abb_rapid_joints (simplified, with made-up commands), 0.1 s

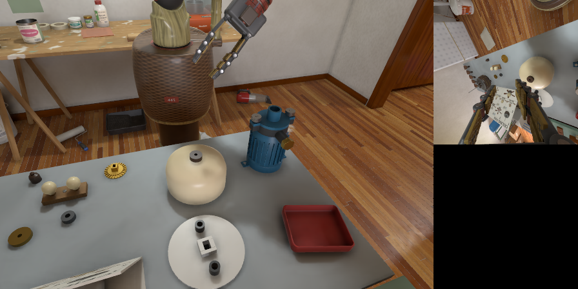R joints -40 -15 67 74 -47 73 60, 512 150 323, 34 -63 -70, 9 76 -64, 48. Torso joints 259. Base. Camera 1147 142 583, -76 5 -64, 4 100 3
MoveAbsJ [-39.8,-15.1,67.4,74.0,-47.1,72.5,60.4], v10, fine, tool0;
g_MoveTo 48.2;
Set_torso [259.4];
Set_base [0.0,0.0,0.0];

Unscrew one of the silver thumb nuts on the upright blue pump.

MoveAbsJ [-37.7,-15.2,68.2,69.6,-38.3,69.3,79.1], v200, fine, tool0;
g_MoveTo 41.6;
Set_base [0.1,0.0,0.0];
